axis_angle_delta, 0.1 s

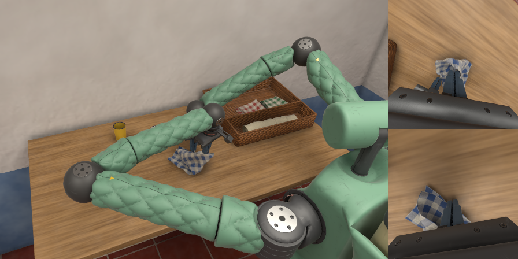R 716 127 21, -2 5 -100, -7 -100 -5, 2. L 583 146 124, 16 -2 -99, -23 97 -6, 2. Base. Camera -225 696 1019, 67 -40 -63, -49 -87 4

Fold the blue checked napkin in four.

right position: 0.2 -0.4 2.6; rotation: -0.14 0.07 -0.99 7.6; gripper: 0.2
left position: 0.2 1.3 1.5; rotation: -0.31 0.25 0.92 5.4; gripper: 0.1
base: 0.0 0.0 0.0
